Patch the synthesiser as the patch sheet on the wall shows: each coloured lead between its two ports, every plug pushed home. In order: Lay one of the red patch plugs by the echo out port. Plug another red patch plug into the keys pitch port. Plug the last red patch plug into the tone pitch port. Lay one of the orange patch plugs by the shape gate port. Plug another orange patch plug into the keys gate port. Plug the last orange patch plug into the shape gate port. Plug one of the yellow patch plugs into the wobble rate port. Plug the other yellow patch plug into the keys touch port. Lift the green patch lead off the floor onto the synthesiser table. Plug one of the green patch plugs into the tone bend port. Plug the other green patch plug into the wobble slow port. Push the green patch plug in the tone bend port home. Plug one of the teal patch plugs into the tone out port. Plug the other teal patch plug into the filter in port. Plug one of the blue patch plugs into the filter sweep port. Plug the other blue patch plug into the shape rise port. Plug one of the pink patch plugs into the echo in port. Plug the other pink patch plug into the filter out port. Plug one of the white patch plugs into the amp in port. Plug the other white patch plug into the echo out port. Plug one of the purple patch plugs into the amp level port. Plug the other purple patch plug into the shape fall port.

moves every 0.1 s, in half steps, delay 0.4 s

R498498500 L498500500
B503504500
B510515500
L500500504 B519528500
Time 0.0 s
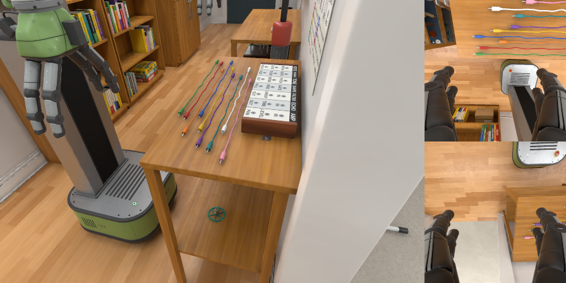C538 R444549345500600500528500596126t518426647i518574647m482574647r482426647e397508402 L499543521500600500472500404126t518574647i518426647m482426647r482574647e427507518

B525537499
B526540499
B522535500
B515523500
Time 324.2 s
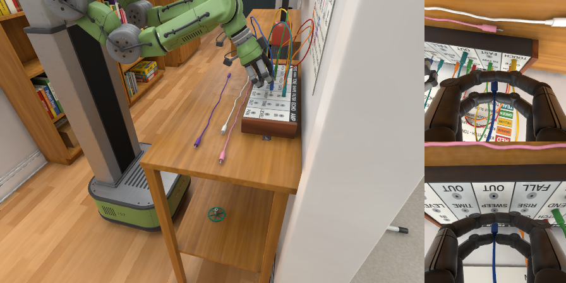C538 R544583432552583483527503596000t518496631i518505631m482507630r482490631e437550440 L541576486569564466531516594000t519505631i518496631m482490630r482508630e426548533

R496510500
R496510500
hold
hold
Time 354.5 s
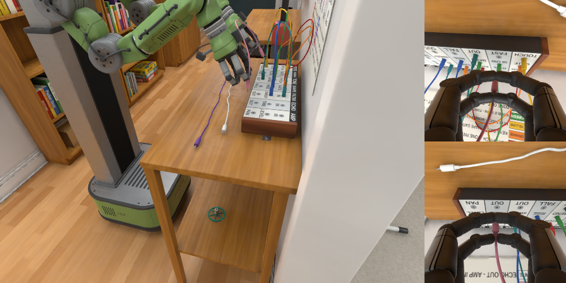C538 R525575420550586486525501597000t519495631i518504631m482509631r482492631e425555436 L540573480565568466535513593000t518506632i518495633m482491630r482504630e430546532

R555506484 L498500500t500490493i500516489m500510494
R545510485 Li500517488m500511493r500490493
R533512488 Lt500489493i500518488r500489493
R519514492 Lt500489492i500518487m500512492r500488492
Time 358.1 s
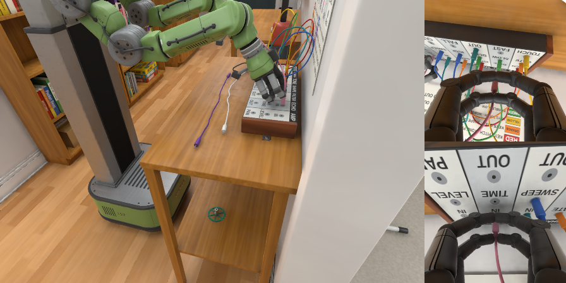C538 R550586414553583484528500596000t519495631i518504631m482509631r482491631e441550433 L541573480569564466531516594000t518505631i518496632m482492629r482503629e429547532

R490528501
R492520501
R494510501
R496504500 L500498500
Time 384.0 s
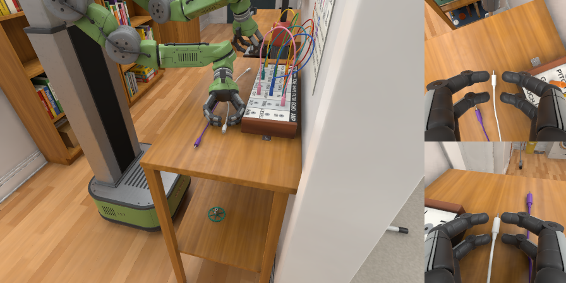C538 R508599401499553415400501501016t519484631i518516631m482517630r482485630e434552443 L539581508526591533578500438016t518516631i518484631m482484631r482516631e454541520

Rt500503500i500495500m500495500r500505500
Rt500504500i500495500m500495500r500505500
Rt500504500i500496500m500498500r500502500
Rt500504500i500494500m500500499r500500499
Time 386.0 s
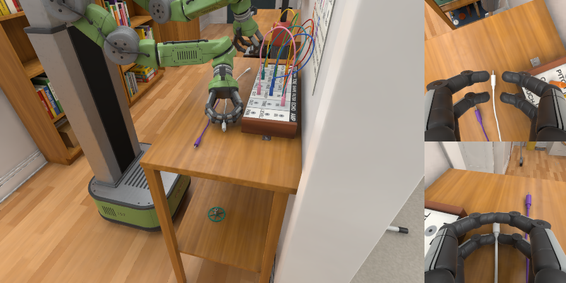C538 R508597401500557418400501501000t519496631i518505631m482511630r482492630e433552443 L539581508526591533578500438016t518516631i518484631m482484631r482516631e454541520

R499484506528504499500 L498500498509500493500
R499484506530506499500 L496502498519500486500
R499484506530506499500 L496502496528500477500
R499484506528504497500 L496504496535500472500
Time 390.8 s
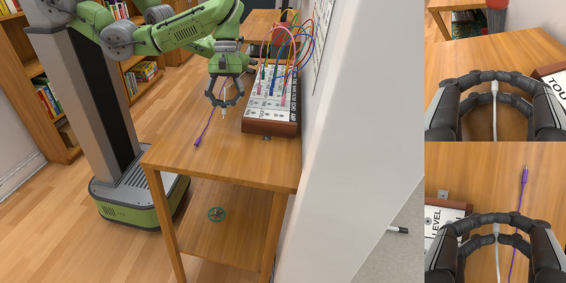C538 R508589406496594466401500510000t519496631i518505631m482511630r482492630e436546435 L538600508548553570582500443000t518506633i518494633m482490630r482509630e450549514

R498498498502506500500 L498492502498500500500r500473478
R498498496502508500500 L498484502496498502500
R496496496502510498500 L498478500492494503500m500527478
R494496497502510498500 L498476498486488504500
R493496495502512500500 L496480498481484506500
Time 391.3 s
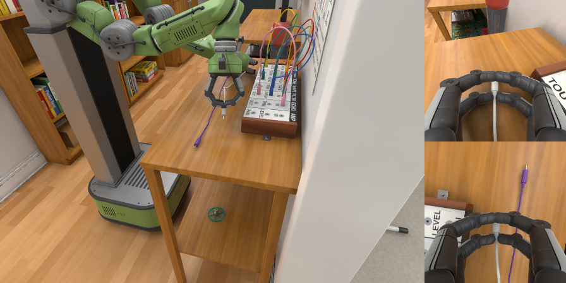C538 R508589406496594466401500511000t519496631i518505631m482511630r482492630e436546435 L537600508548553570582500443000t518505631i518496632m482490630r482509630e450549514

R493496495504512500500 L498482498477484509500
R495496494504512500500 L498484498475482509500
R495496494502512500500 L498484498475482509500
R495496494502514498500 L498484498475482509500
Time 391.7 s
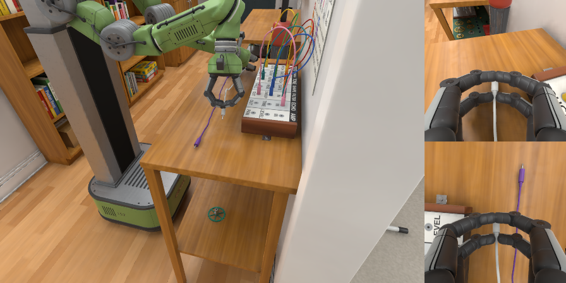C538 R508588406495594468402501518000t519496631i518505631m482511630r482492630e436546434 L537596508544558568585498447000t518505631i518496632m482490630r482509630e450548514

R495496494502514498500 L496486498475480509500
R493496495502512500500 L496486498475480509500
R493496495502512500500 L496484496475482509500
R493496495504512500500 L496484496475482509500
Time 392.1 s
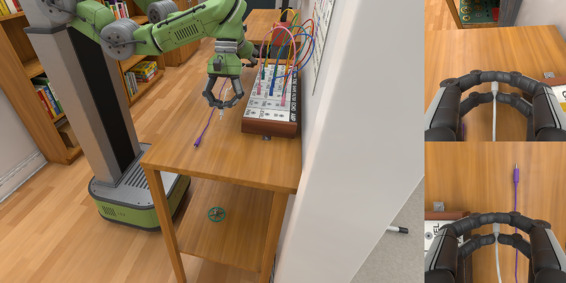C538 R507588404492595470404500527000t519496631i518505631m482511630r482492630e437545433 L536593508532573561591495459000t518505631i518496632m482490630r482509630e454545514

R496496496504512500500 L496486496475482509500
R496496496502512500500 L498486496475482509500
R493496495502514498500 L496486496477482509500
R493494495504516496500 L495484494477480507500
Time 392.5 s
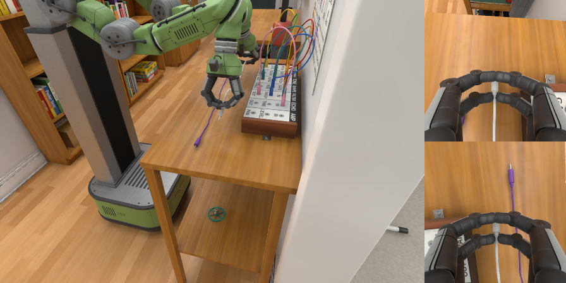C538 R506587403490596473407501536000t519496631i518505631m482511630r482492630e438545432 L536591507519585550596495473000t518505631i518496632m482490630r482509630e457542515

R494492497507520493500 L493486491476478505500
R494488501509524491500 L490486485478474502500
R494486503511526489500 L488486481478472498500
R494486503515530486500e493496491 L487484477479470496500
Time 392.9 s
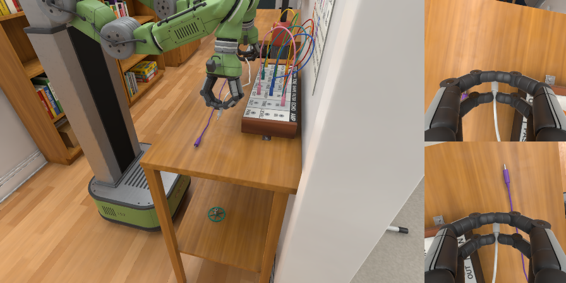C538 R505587402488596476411500545000t519496631i518505631m482511630r482492630e438544431 L535588505507593535599497487000t518505631i518496632m482490630r482509630e461537517

R494484503515532486500e489496489 L487484475479468494500e491500507
R494484505514532484500e485494492 L485484473479468494500e496508504
R494486505514532484500e483500494 L485486473479468496500
R496482504514532484500 L487484473479468494500
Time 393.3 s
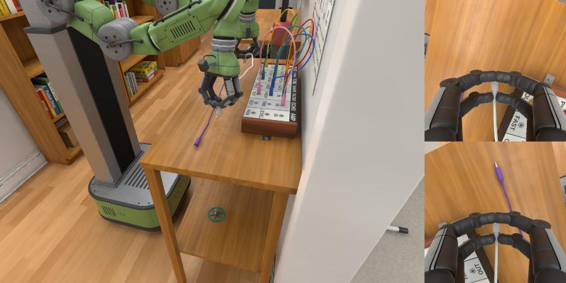C538 R504585402491598484420503560000t519496631i518505631m482511630r482492630e437544429 L533585502501598519600498506000t518505631i518496632m482490630r482509630e461534519

R494486505515532486500 L487486473481470494500
R497486506512532485500 L489486473481470494500
R501486506510530485500 L491486473479470494500
R505490506508526485500 L493488475479472492500
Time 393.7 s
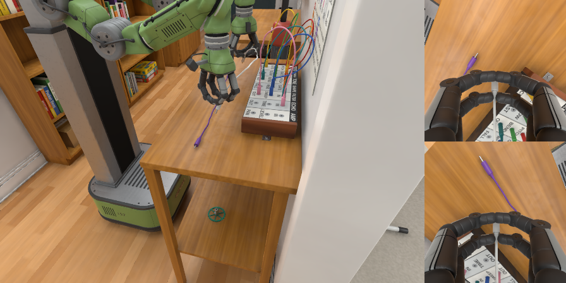C538 R504582403500600496437503578000t519496631i518505631m482511630r482492630e434543427 L530582495502600504595497531000t518505631i518496632m482490630r482509630e458534521

R508492503504524485500 L499490476481474488500
R513494505502524486500 L503492475480476486500
R515494504502524486500 L504494477480478484500
R515494504500522486500 L506494477482478484500
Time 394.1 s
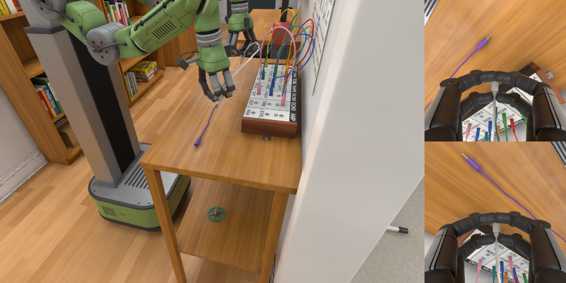C538 R504579404512599504457502590000t519496631i518505631m482511630r482492630e430547427 L528579489507599491585499552000t518505631i518496632m482490630r482509630e454535522

R515494504500522486500 L506494477482478484500
R515496504500522484500 L506494477480478482500
R515496504500522484500 L506494477480478482500
R515494504500522486500 L506494477482478484500
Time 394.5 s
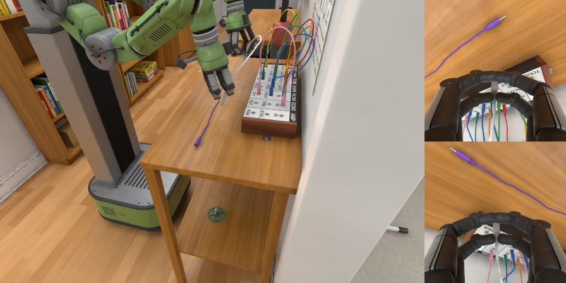C538 R507578405523597503475503597000t519496631i518505631m482511630r482492630e428550427 L529578483520596479574499567000t518505631i518496632m482491630r482509630e448538525

R515494504500522486500 L507494475482478484500
R515496504500522486500 L507494475480478482500
R515496504500522484500 L507492475480478482500
R517494504500522484500 L505494475482478484500
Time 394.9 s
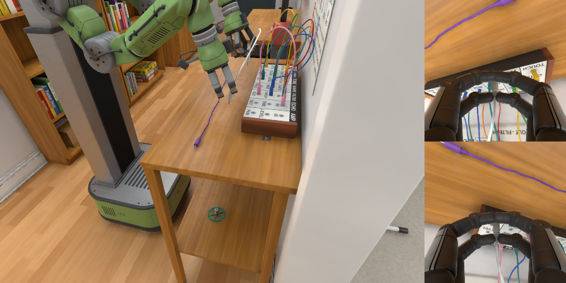C538 R511577406534594499492504600000t519496631i518505631m482511630r482492630e425553429 L531576478535589471562501579000t518505631i518496632m482491630r482509630e441542527

R518494502500522486500 L508492477482478482500
R520496502500522486500 L508494477482478482500
R528498499499518488500 L508496479482480486500
R538500494499512492500 L506496481485484488500
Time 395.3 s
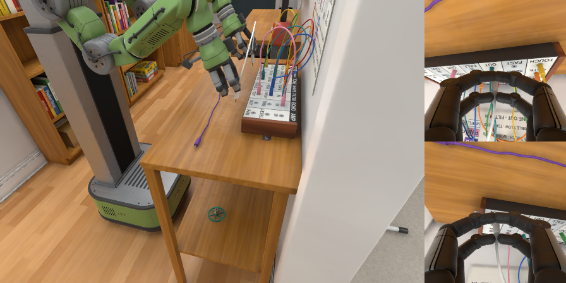C538 R515576406543590493509504600000t519496631i518505631m482511630r482492630e422555431 L534575472551579466548506587000t518505631i518496632m482491630r482509630e436545528

R549502491500506496500 L503496488491490491500
R557504486500502498500
R560504481
R560504481 L498498502
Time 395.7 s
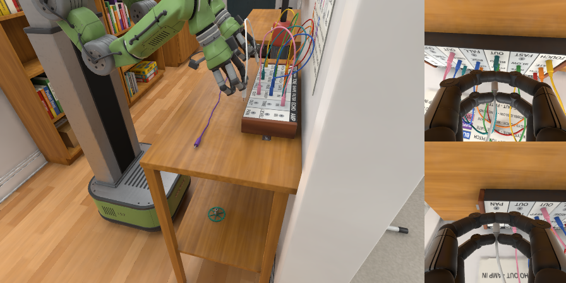C538 R520575406550586486525502597000t519496631i518505631m482511630r482492630e422555432 L536573467565568466535513593000t518505631i518496632m482491630r482509630e433547529

R555506484
R547510487
R533514490
R519512494
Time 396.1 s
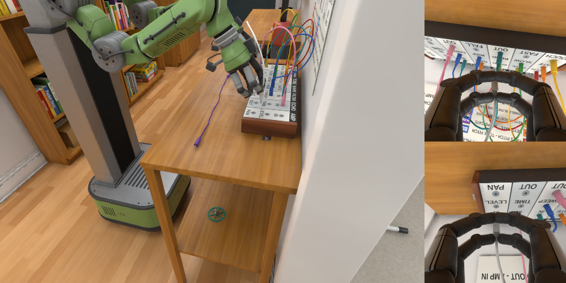C538 R533576403551585484528501596000t519496631i518505631m482511630r482492630e432552430 L537573465569564467531516594000t518505631i518496632m482491630r482509630e432548530

R508510497
L498498500
R498500500
hold
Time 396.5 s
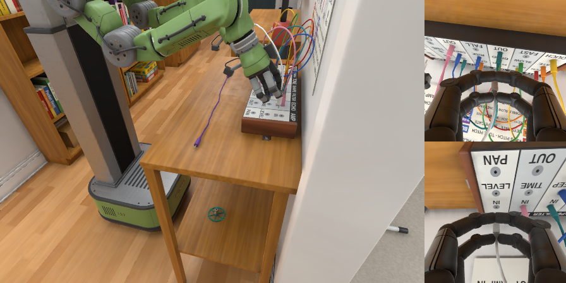C538 R544579400551585484528501596000t519496631i518505631m482511630r482492630e440548428 L537573465569564466531516594000t518505631i518496632m482491630r482509631e432548530

hold
R500506502502500496500
R502512502503500494500
R500514500
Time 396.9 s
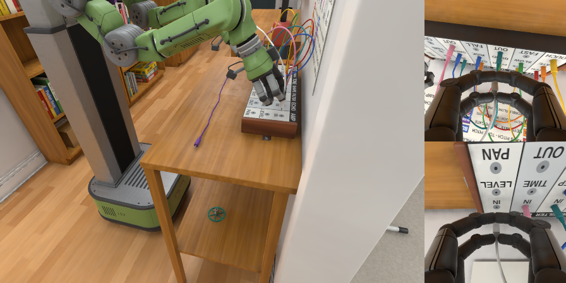C538 R545580399551585484528501596000t519496631i518505631m482511630r482492630e441548428 L537573465569564466531516594000t518505631i518496632m482491630r482509631e432548530

R498512500
R498510500
R498508502
R498508502
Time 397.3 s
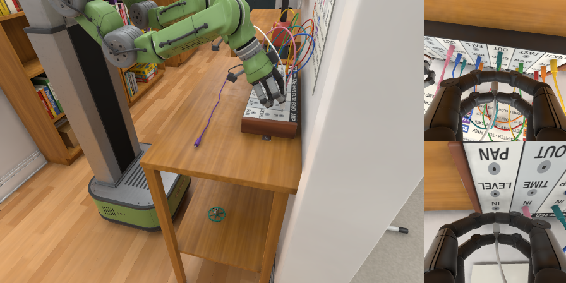C538 R546582399553583485528499596000t519496631i518505631m482511630r482492630e440549428 L537573465569564466531516594000t518505631i518496632m482491630r482509631e432548530

R498508500
R498508500
R498510500
R498510502
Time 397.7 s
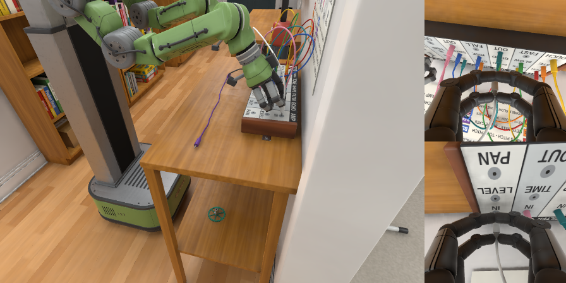C538 R545585399553583485528499596000t519496631i518505631m482511630r482492630e439549428 L537573465569564466531516594000t518505631i518496632m482491630r482509631e432548530

hold
hold
hold
hold
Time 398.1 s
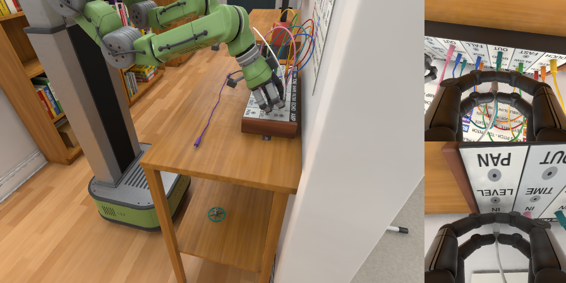C538 R546586399554583485528499596000t519496631i518505631m482511630r482492630e439550428 L537573465569564466531516594000t518505631i518496632m482491630r482509631e432548530

hold
R498510500
R498518500
R496524500
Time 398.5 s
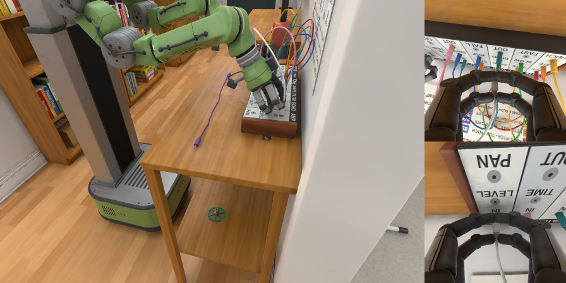C538 R546586399554583485528499596000t519496631i518505631m482511630r482492630e439550428 L537573465569564466531516594000t518505631i518496632m482491630r482509631e432548530

R496532500
R494534501
R494530501
R492530503
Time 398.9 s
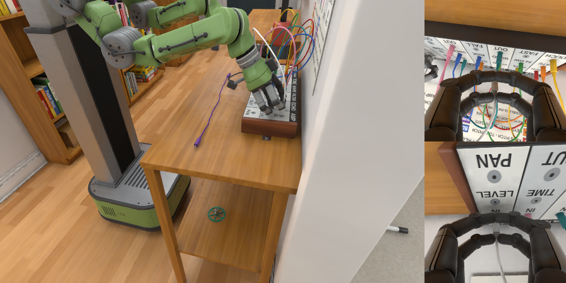C538 R546587399554583485528499596000t519496631i518505631m482511630r482492630e439550428 L537573465569564466531516594000t518505631i518496632m482491630r482509631e432548530

R492528503
R492520503r500527479
R494510501
R496506500
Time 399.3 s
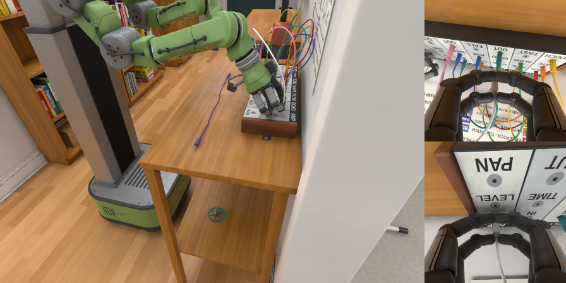C538 R546588399555582485528499596000t519496631i518505631m482511630r482492629e438550428 L537573465569564466531516594000t518505631i518496632m482491630r482509631e432548530

R496502500m500472479
R496500502
Rm500472478
Rr500527478
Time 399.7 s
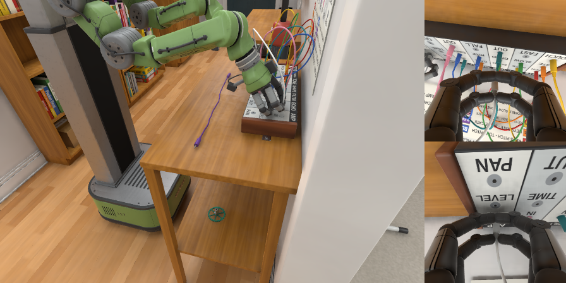C538 R546588399554583485528499596000t519496631i518505631m482511630r482492630e438550428 L537573465569564466531516594000t518505631i518496632m482491630r482509631e432548530

hold
Rt500519484i500471474m500473478r500526478
Rt500512489i500479482m500479485r500520485
Rt500499497i500496494m500493495r500505495
R498502500t500490500i500510499m500504500r500493500
Rt500490501i500512500m500506500r500491500
Ri500510501m500507501r500490501
Rr500495501
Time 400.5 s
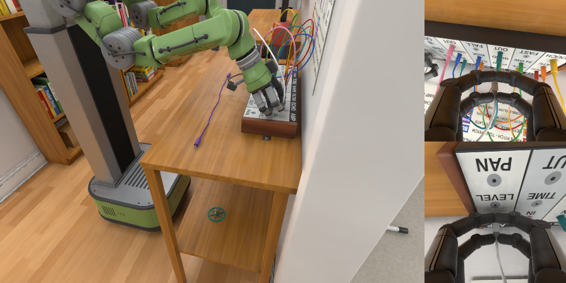C538 R546588399553583485528499596000t519495631i518505631m482510630r482492630e439550428 L537573465569564466531516594000t518505631i518496632m482491630r482509631e432548530

Rm500501500r500499500
R498496502r500501500
R492490503
R484482504 L496500498
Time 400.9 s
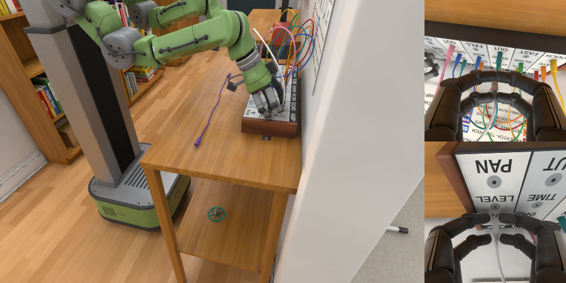C538 R546588399553583485528499596013t519485631i518514630m482515630r482485630e439550428 L537573465569564466531516594000t518505631i518496632m482491630r482509631e432548530

R469476509 L483500488502500502500
R451474515e469522509 L467500473507500505500
R432474519e481518506 L459500454511500509500e512488483
R416476521 L457502436513498511500
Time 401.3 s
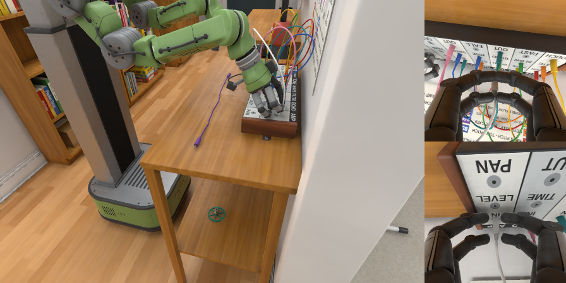C538 R545588400553583485528499596015t519484631i518516630m482516631r482484630e438550428 L537573465569564466531516594000t518505631i518496632m482491630r482509631e432548530

R411486514498492502500 L464502423513498513500
R411500500495482509500 L469502417516500514500
R421518474490468517500 L472502412516500514500m500526479
R430534451485454526500 L476502412516500514500m500525480
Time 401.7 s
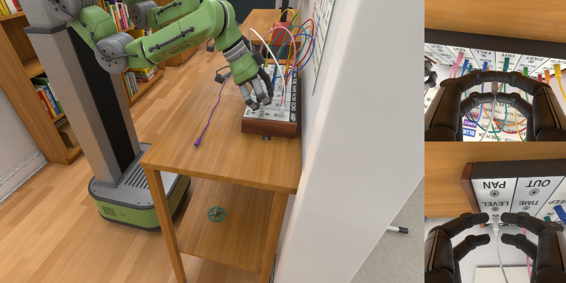C538 R535582402553584485528499596015t519484631i518516630m482516631r482484630e431554430 L531574459566568469531513594000t518505631i518496632m482491630r482509631e433547528

R441544436481442530500 L483504415514500515500
R450548429481438530500 L493504418514500515500t500482486i500527477m500521485r500476481
R459542438483448526500 L511506432511500511500
R469530453486460520500 L524508447507500507500t500482485i500528476m500521484r500475479
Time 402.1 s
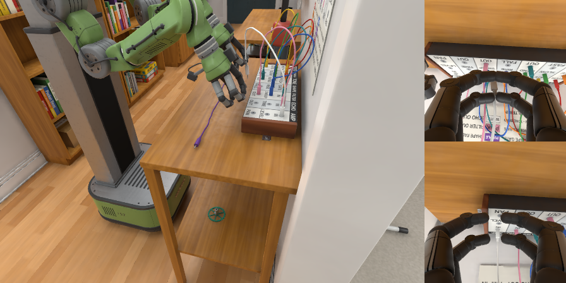C538 R517582402550586488515505599015t519484631i518516630m482516630r482484630e418558432 L524574442560577479528504596000t518505631i518496632m482493629r482509631e441542515

R481516476491476513500 L531514468502500504500i500528475m500522483
L531516485500500502500t500481484r500474478
R498496504498500500500 L524516495i500529474m500523482r500474477
R498496504 L514514500
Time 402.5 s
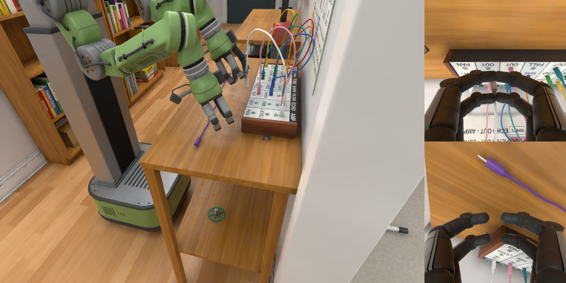C538 R505592388535594494471516594015t519484631i518516630m482516630r482484630e419557427 L523576425553584488528497596000t518505631i518496632m482494628r482508631e449534497

L506508501
hold
L498500502
hold
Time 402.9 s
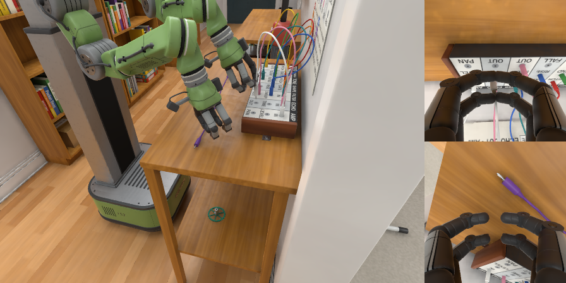C538 R503594385530595494460518590015t519484631i518516630m482516630r482484630e420556426 L529580419551586490527495596000t518505631i518496632m482494628r482508631e455530490

hold
hold
hold
R498498504 L500496502
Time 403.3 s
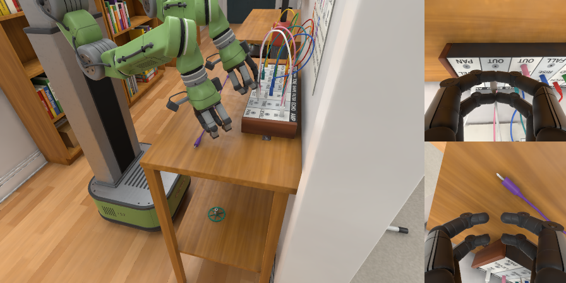C538 R503594385530595494461518590015t519484631i518516630m482516630r482484630e420556426 L530581419551586489528496596000t518505631i518496632m482494628r482508631e455531490

hold
hold
hold
L496500504506500499500
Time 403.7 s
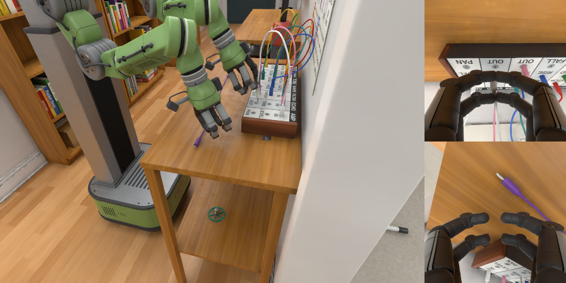C538 R503594385530595494461518590015t519484631i518516630m482516630r482484630e420556426 L530581419551586489528496596000t518505631i518496632m482494628r482508631e455531490

L495500507514500500500
L493500507516500500500
L495500507512500499500
L496504504508500499500
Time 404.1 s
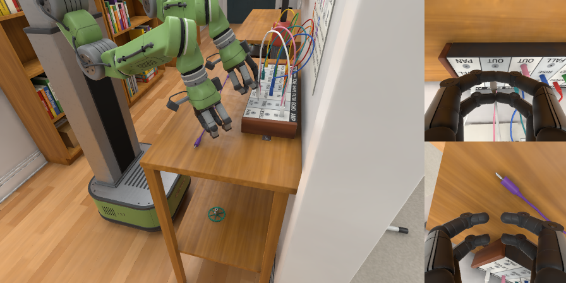C538 R503594385530595494461518590015t519484631i518516630m482516630r482484630e420556426 L530581419551586490528495596000t518505631i518496632m482494628r482508631e455531490

L498506504
L498508504
L498508504
L498508502
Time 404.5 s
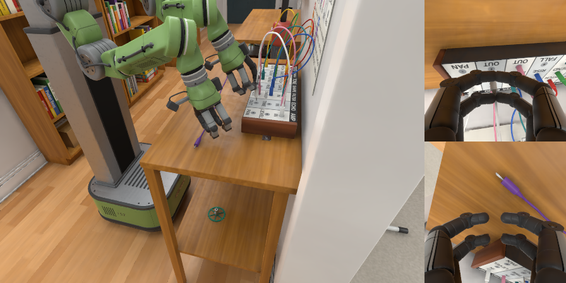C538 R503594385530595494461518590015t519484631i518516630m482516630r482484630e420556426 L529582420551586498528486595000t518505631i518496632m482494628r482508631e456529487

L498508500
L498508502
L498510504
L498510504
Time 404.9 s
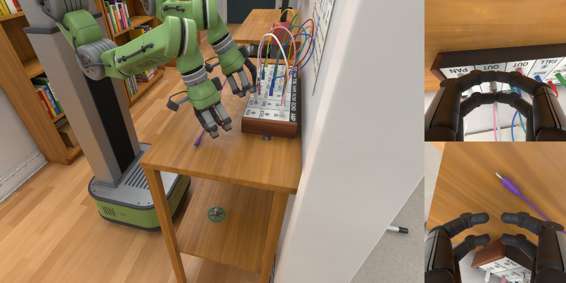C538 R503594385530595494461518590015t519484631i518516630m482516630r482484630e420556426 L529584420551586499528485595000t518505631i518496632m482494628r482508631e456529487

hold
hold
L498506504500500502500
Lt500483486i500526477m500520485r500476480
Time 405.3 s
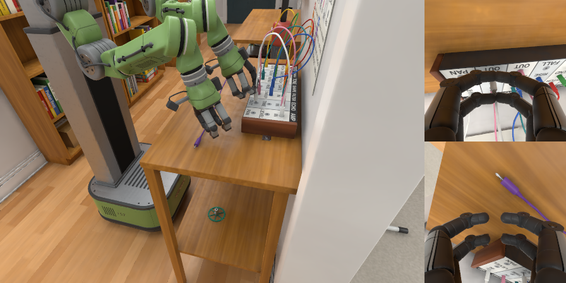C538 R503594385530595494461518590015t519484631i518516630m482516630r482484630e420556426 L529585420551586499528485595000t518505631i518496632m482494628r482508630e456529487

Lt500494493i500513488m500509494r500487490
Lt500507499i500495497m500495501r500502498
Lt500511501i500489499m500490503r500508500
Lt500510502i500489501m500489504r500509501
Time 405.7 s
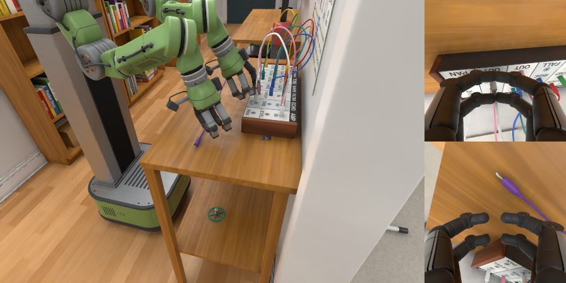C538 R503594385530595494461518590015t519484631i518516630m482516630r482484630e420556426 L529585420551586499528485595000t518505631i518496632m482494628r482508630e456529487

Lt500506501m500492503r500507501
Lm500497501
Lr500501500
Lm500501500r500499500
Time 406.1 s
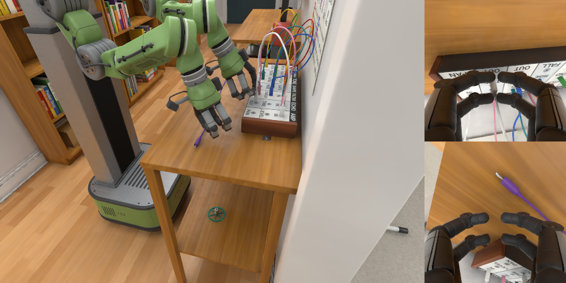C538 R503594385530595494461518590015t519484631i518516630m482516630r482484630e420556426 L529586420551586499528485595007t518513630i518490629m482489629r482512630e456529487

Lr500499500
L500500502494500501500
L502502500486500500500
L504502500482500500500
L504502500480500500500
